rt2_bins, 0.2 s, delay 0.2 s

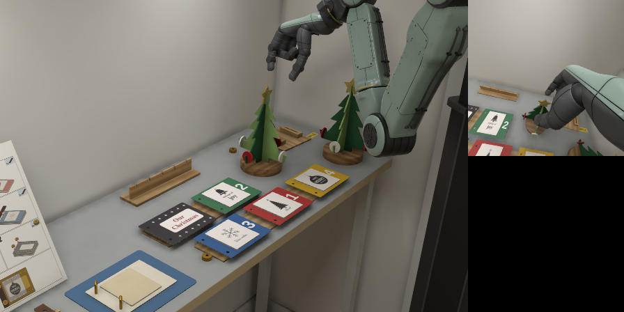R 195 -442 299, 36 10 -93, 32 -95 2, 37, tips 19 18 149, 19 95 151, 8 52 90, -13 48 80. Camera 979 1017 862, -37 -82 -44, -92 39 5

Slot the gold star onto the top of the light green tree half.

0 130 129 128 128 128 128 150 128 128 128 128 128 127 128 128 128 128 128 128
